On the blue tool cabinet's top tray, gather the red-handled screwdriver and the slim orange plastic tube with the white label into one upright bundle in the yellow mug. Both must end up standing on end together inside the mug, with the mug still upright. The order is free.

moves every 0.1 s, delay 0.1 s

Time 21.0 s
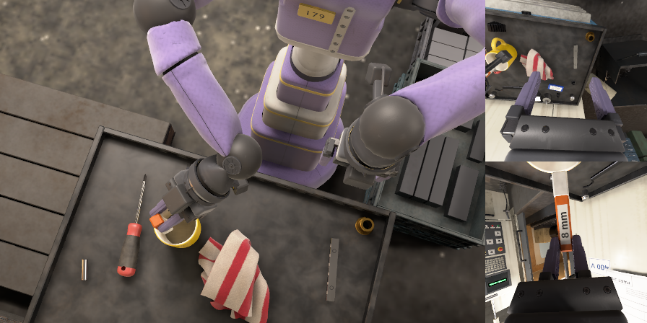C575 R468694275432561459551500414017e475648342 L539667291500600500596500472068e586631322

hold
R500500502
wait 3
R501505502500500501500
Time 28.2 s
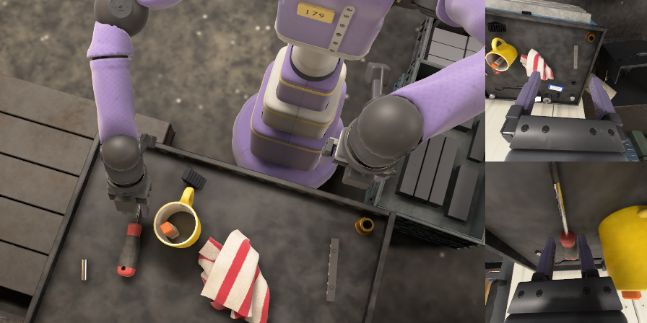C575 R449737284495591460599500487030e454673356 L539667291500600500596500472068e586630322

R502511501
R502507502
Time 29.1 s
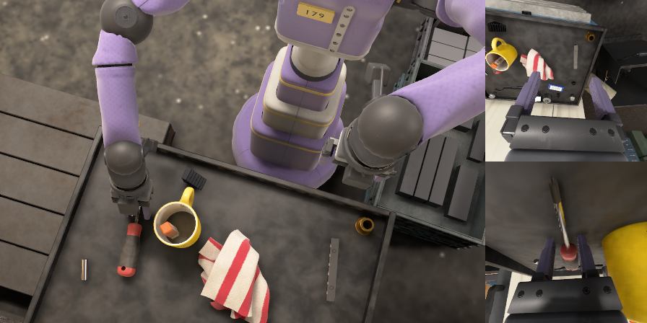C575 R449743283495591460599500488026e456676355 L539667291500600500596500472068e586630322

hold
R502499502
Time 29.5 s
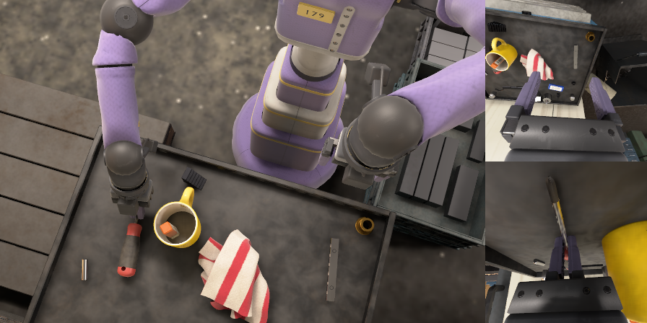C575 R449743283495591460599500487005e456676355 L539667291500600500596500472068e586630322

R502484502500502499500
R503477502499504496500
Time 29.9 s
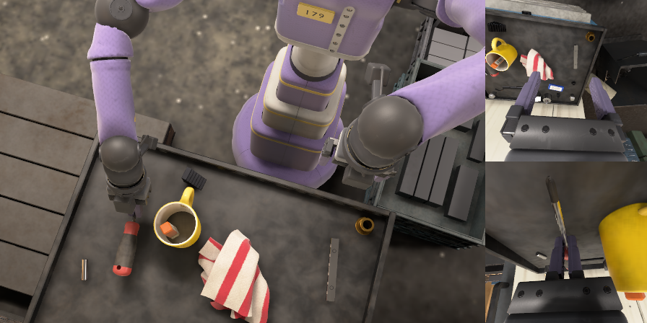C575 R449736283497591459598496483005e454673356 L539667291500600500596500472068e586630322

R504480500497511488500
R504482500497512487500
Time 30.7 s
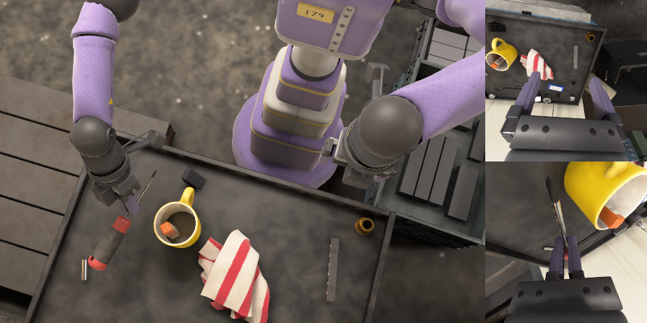C575 R452721283517586451576457451005e451670361 L539667291500600500596500472068e586630322

R505483501500511486500
R505484501500511485500e501496498 Le496503498
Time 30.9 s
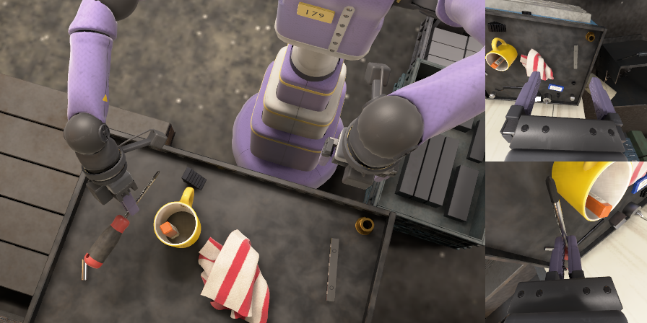C575 R452717282522584450567449445005e451670362 L539667291500600500596500472068e586630322

R506483501501511485500
R506483500502510486500
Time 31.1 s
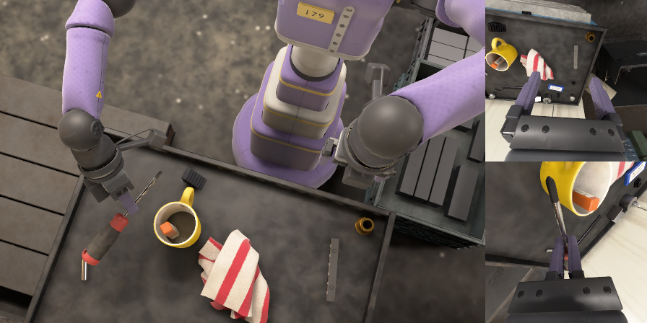C575 R453714282527581448555443440005e451668363 L539667291500600500596500472068e586631322

R506483500502510485500
R506483501502510485500
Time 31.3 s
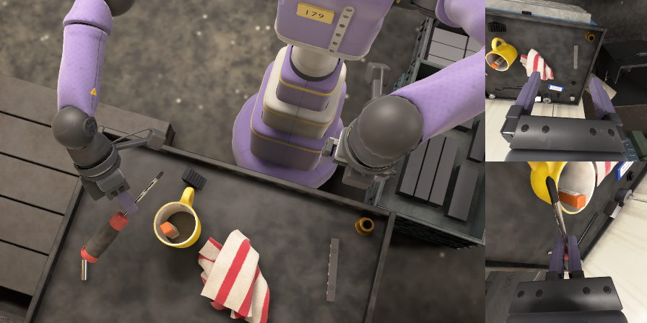C575 R454709282533578447540437433005e451667363 L539667291500600500596500472068e586631322

R506483501502510485500
R507483500503510485500
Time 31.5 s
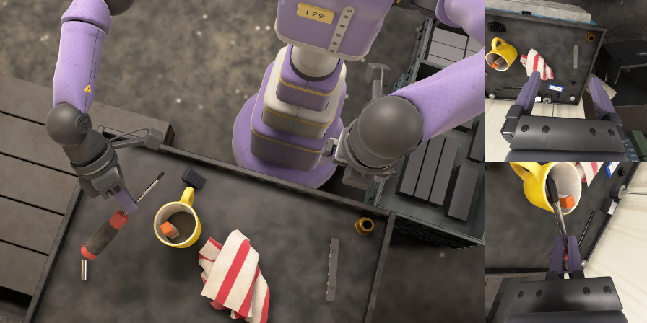C575 R455706282538575445528434430005e450667363 L539667291500600500596500472068e586631322

R507484500503509485500
R508484501503509485500
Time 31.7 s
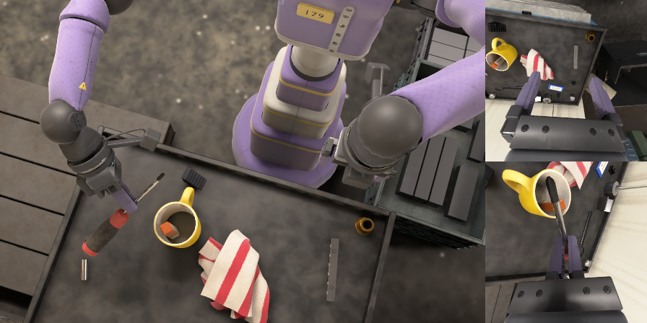C575 R456702281543571445515434426005e451667363 L539667291500600500596500472068e586631322

R508484501504509485500
R508484500505508485500
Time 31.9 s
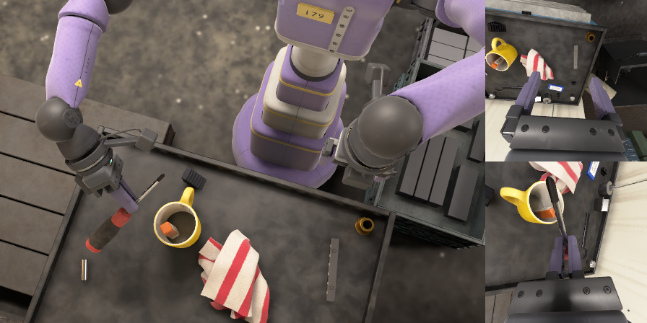C575 R457699281547568444502435424005e450666363 L539667291500600500596500472068e586631322

R509483500505508485500
R509483500505508485500
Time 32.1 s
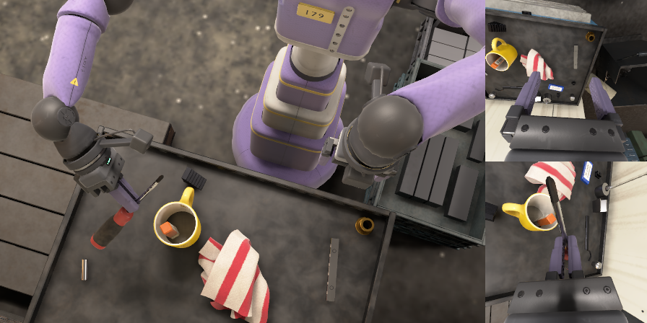C575 R458697281550565444493438422005e451666363 L539667291500600500596500472068e586631322

R510484500505508484500
R511485500506507484500
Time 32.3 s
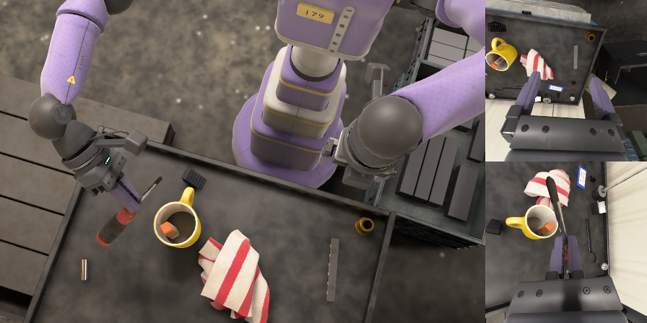C575 R460693281554561443480443420005e451666363 L539667291500600500596500472068e586631322

R511485500506507484500
R512485500506507485500
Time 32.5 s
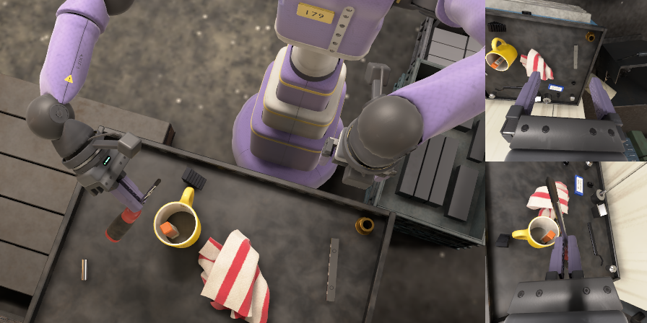C575 R462690280559557443469450419005e451665362 L539667291500600500596500472068e586631322

R513486500507506485500
R514488500507505484500
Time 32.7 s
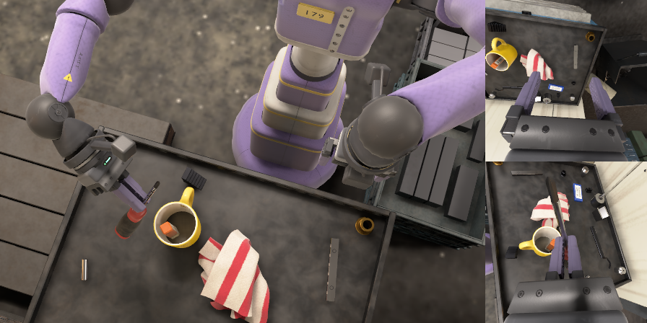C575 R464687280562553442460459418005e451665362 L539667291500600500596500472068e586631322

R515489499507505484500
R515491499508505485500
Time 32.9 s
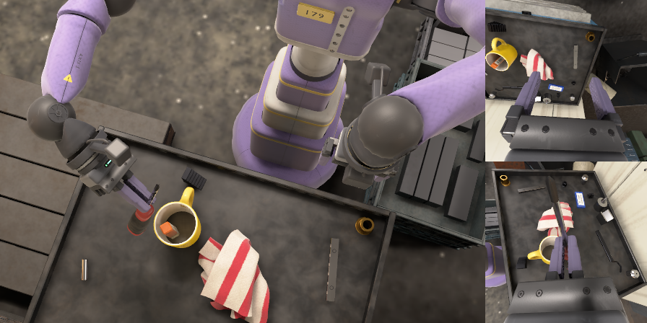C575 R468684279567547443450472418005e452665361 L539667291500600500596500472068e586631322

R516493499508505485500
R516495499507504486500
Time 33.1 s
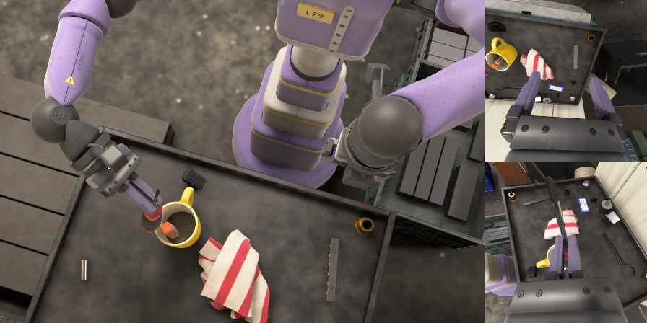C575 R470683279569544443446480418005e452665361 L539667291500600500596500472068e586631322

R514498499506503488500
R511501500505503491500
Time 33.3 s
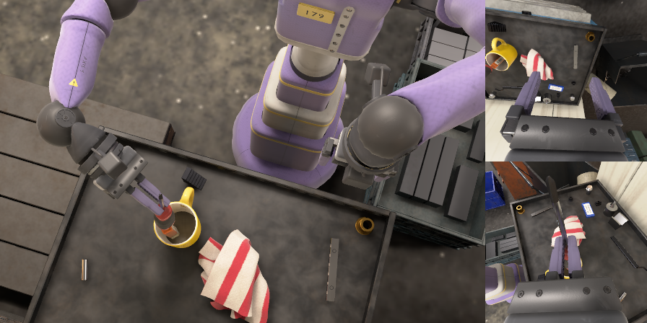C575 R473682278572540443442490419005e452666360 L539667291500600500596500472068e586631322

R508501501504502493500
R505500502502501496500
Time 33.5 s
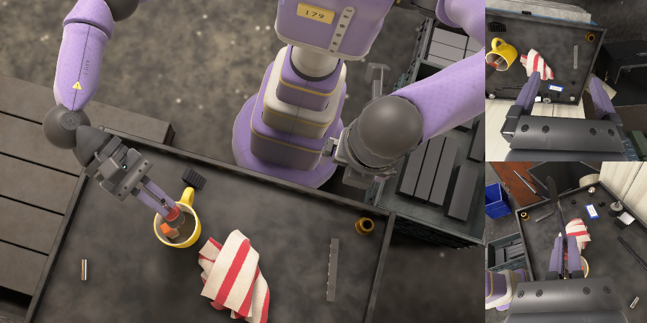C575 R474683278573537443440497420005e452667360 L539667291500600500596500472068e586631322

R504500502501500499500
hold
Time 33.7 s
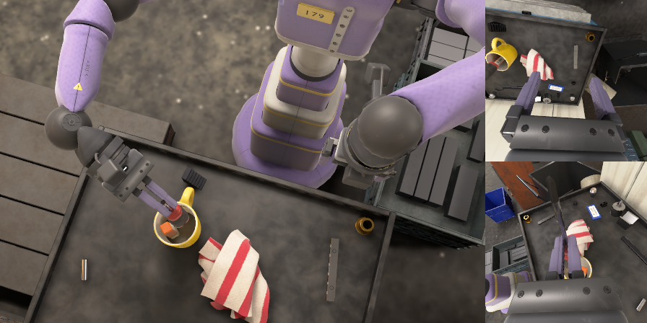C575 R475683278574536443439500421005e452667360 L539667291500600500596500472068e586631322

hold
hold
R501505502
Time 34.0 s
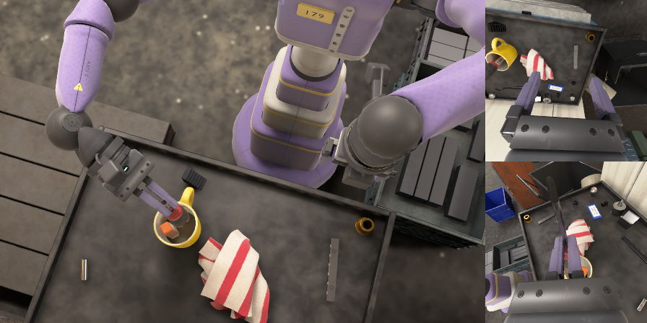C575 R475683278574536444440500420005e452667360 L539667291500600500596500472068e586631322

R500512503
R500519503
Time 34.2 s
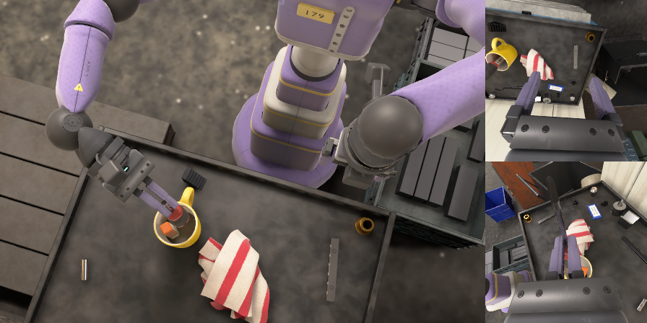C575 R475684278574536444440500420005e452668360 L539667291500600500596500472068e586631322

R501523502e503509496
R502527501e504510494
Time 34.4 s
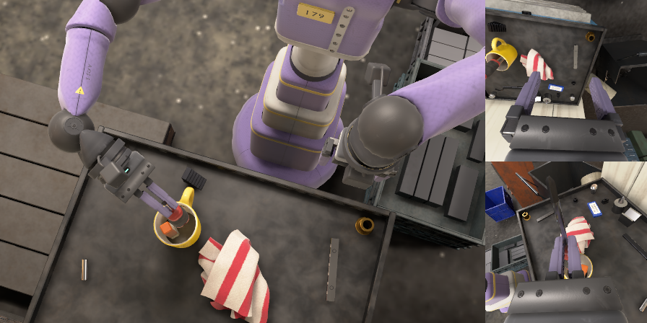C575 R475688278574536444440500420005e452670360 L539667291500600500596500472068e586631322

R503530502
R502531502
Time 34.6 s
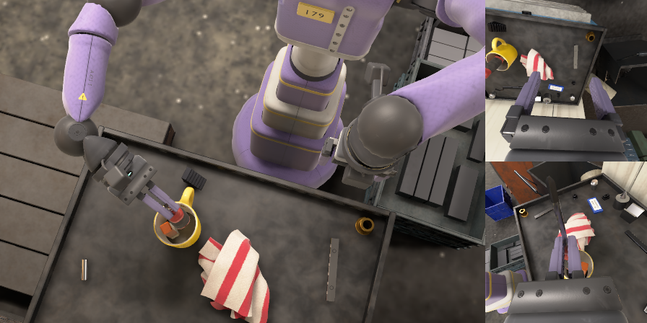C575 R474694278574536444440500420005e452672360 L539667291500600500596500472068e586630322

R501529502
R502524502
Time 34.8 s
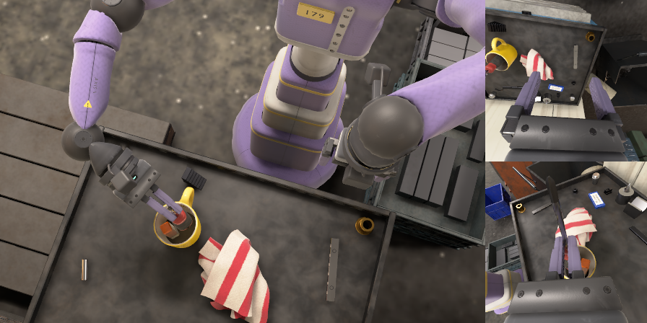C575 R475703278574536444440500420005e453677359 L539667291500600500596500472068e586631322

R502520502
R502514502
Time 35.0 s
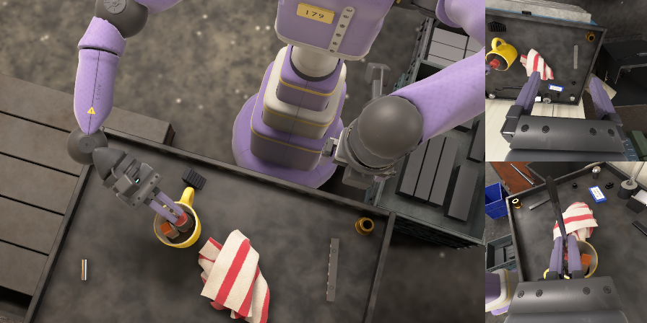C575 R474707278574536444440500420005e453678359 L539667291500600500596500472068e586631322

R502508502
R502503502
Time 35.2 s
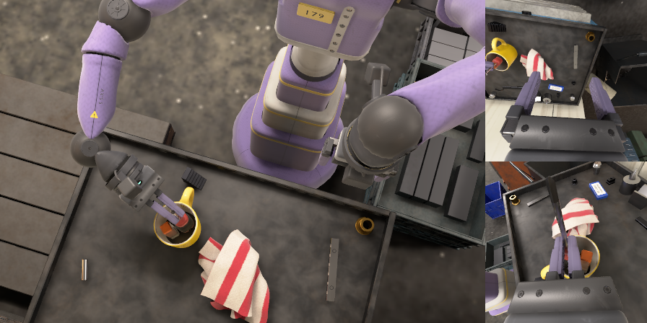C575 R474711278574536444440500420005e454680358 L539667291500600500596500472068e586631322

hold
hold
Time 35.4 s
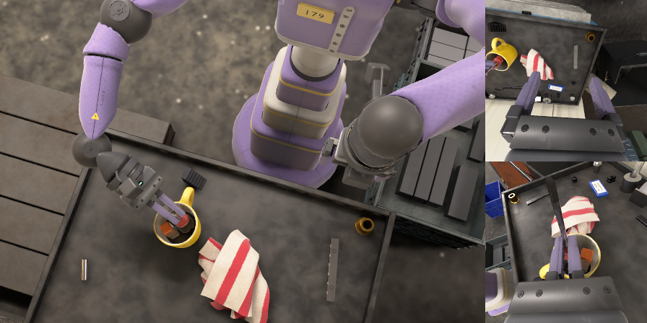C575 R474712278574536444440500420005e454681358 L539667291500600500596500472068e586631322

R503499502500500500527
hold
hold
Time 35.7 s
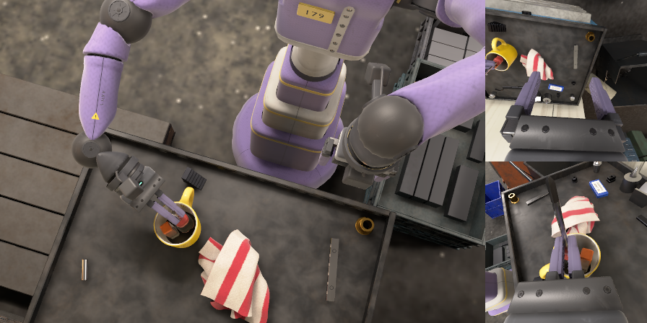C575 R475712278574536444440500420005e454681358 L539667291500600500596500472068e586631322

hold
hold
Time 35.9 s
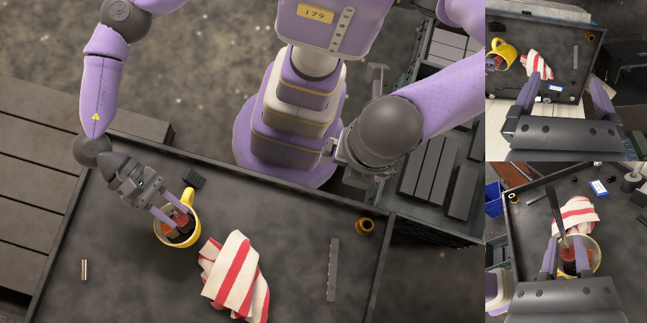C575 R475712278574536444440500420028e454681358 L539667291500600500596500472068e586631322

hold
R500497503
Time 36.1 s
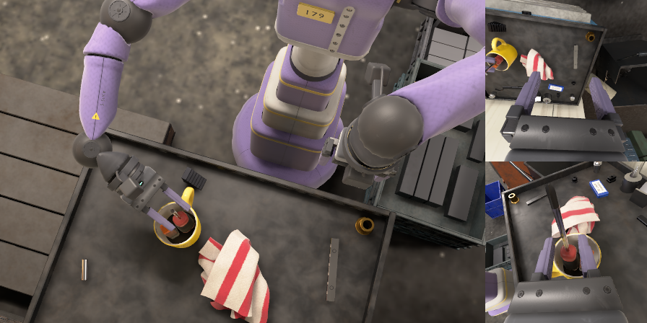C575 R475712278574536444440500420032e454681358 L539667291500600500596500472068e586631322

R497493505
R493488509
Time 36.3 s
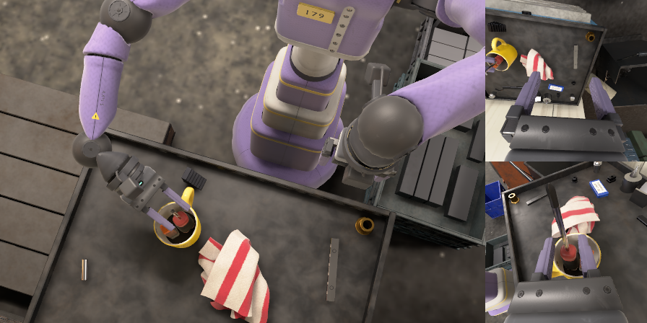C575 R474712278574536444440500420032e454680358 L539667291500600500596500472068e586631322

R488484513
R483481517
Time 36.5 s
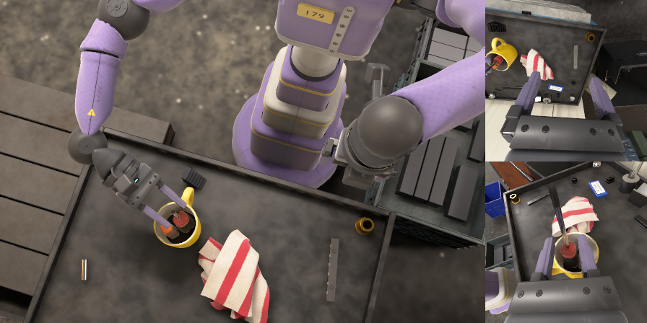C575 R472710279574536444439500420032e453679360 L539667291500600500596500472068e586631322

R479479519
R479480519
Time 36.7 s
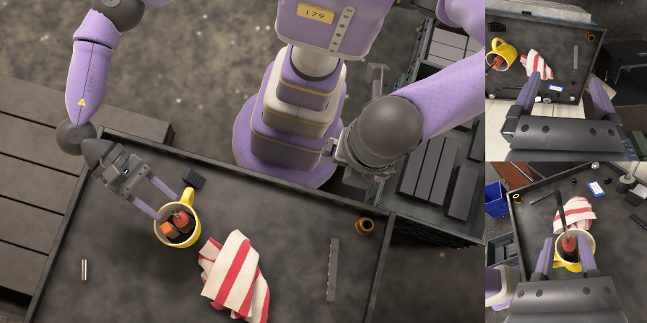C575 R468706283574536444439500420032e451677363 L539667291500600500596500472068e586631322

R480482518
R484486515
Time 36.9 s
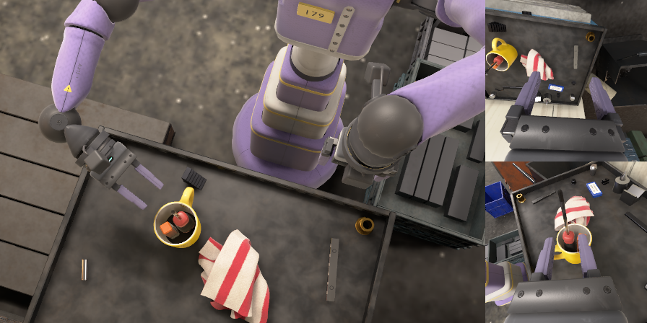C575 R463701287574536443439500420032e449675366 L539667291500600500596500472068e586631322

R490490512
R495494508
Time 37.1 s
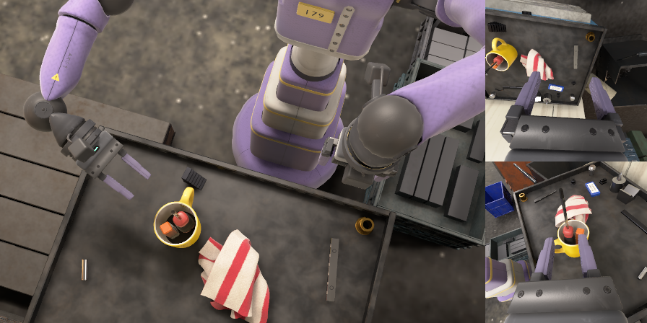C575 R458698290574536444439500420032e449674368 L539667291500600500596500472068e586631322

hold
hold
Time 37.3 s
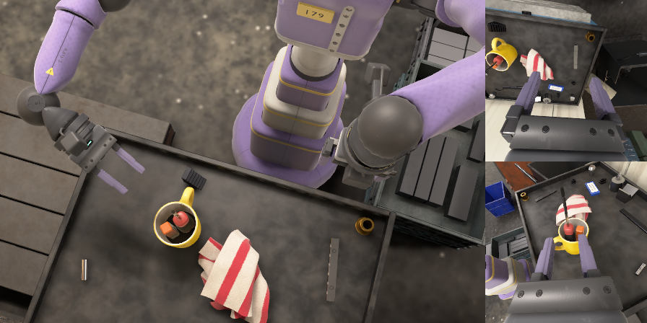C575 R457697291574536444439500420032e448674368 L539667291500600500596500472068e586631322

hold
hold
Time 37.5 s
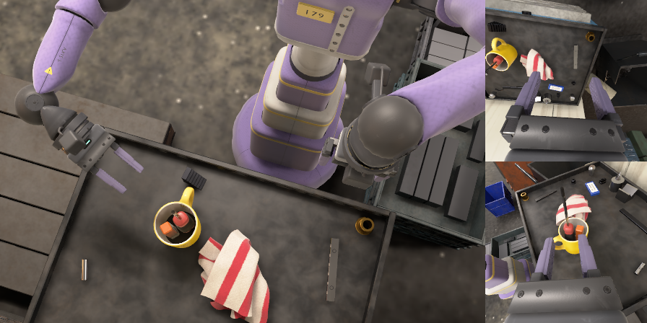C575 R457697292574536444440500420032e448674368 L539667291500600500596500472068e586631322

hold
hold
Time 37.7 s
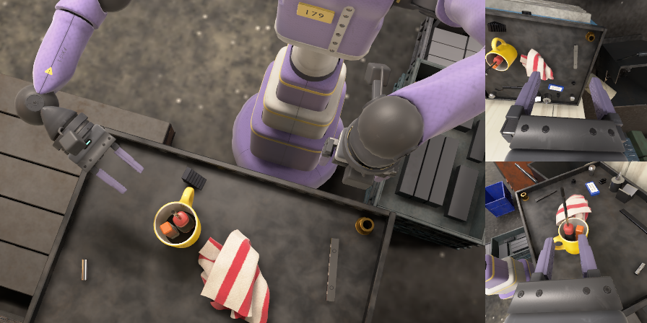C575 R457697291574536444440500420032e448674368 L539667291500600500596500472068e586631322

hold
hold
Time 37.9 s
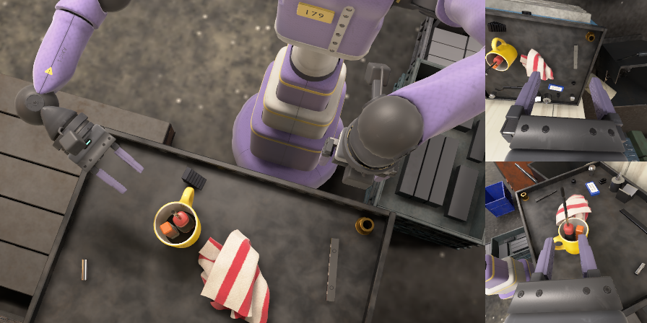C575 R457697291574536444440500420032e448674368 L539667291500600500596500472068e586631322

hold
hold
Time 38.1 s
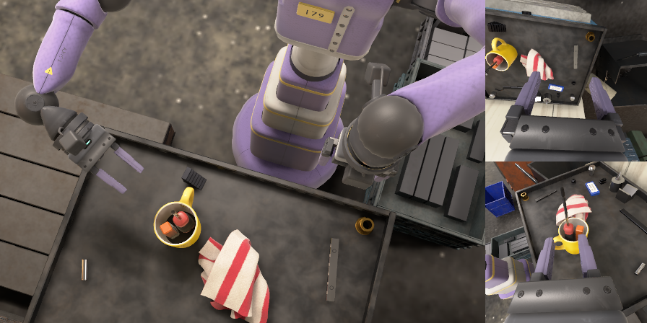C575 R457697291574536444440500420032e448674368 L539667291500600500596500472068e586631322

done
